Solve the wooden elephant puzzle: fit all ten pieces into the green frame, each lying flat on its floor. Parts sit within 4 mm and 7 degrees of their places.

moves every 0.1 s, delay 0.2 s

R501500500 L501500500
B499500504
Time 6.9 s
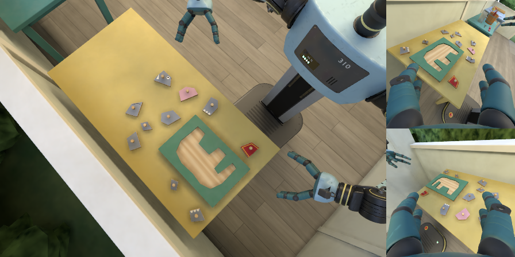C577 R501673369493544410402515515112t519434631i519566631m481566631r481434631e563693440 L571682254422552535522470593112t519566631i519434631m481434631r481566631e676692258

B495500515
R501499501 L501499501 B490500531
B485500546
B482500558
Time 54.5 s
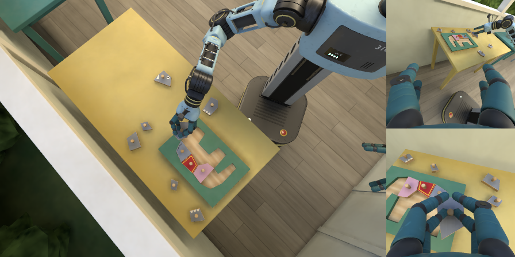C577 R487714294472572437408499540004t519490631i519510631m481513632r481488632e526694399 L637682261415552495477470592112t519566631i519434631m481434631r481566631e729692312

R518499481500474500500r500512495
R518499481500474500500m500488495
R518500481500475500500r500513495
R517500481500475500500m500487495r500513494
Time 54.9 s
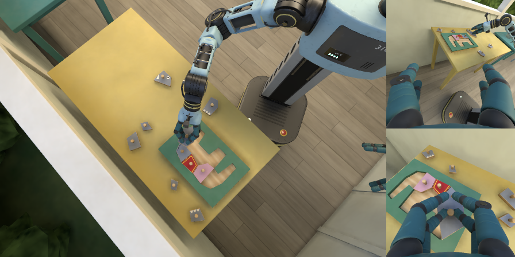C577 R492714288488573432401499516004t519490631i519510631m481513632r481488632e522691396 L637682261415552495476470592112t519566631i519434631m481434631r481566631e729692312

R517502481500475500500
R517503481500475500500r500514494
R518506482500475500500m500486494
R518508482500475500500r500514494
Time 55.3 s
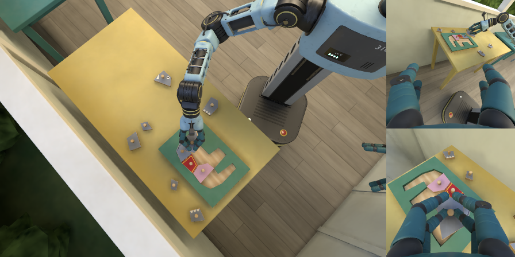C577 R498715281509573432401499486004t519490631i519510631m481513632r481488632e519690390 L637682261415552495476470592112t519566631i519434631m481434631r481566631e729692312

R517511482500476500500m500485494r500515494
R516515483500477500500
R513519487500481500500r500515493
R511523491500486500500m500484494r500516493
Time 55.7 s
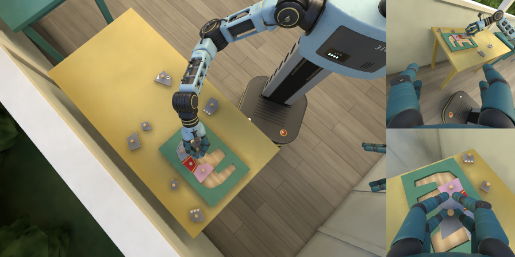C577 R504719275526573437408499461004t519490631i519510631m481512632r481488632e518690381 L637682261415552495476470592112t519566631i519434631m481434631r481566631e729692313

R507521495m500484493
R504516498500496501500
Rm500483493r500517493
R501504500
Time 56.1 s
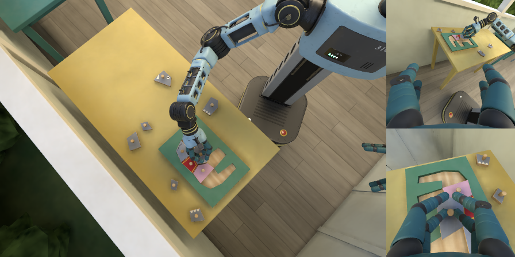C577 R506725274532573440412499452004t519490631i519510631m481512632r481488632e519691376 L637682261415552495477470592112t519566631i519434631m481434631r481566631e729692313

Rm500483492r500517492
Rr500518492
Rm500482492
R500499501
Rr500519491
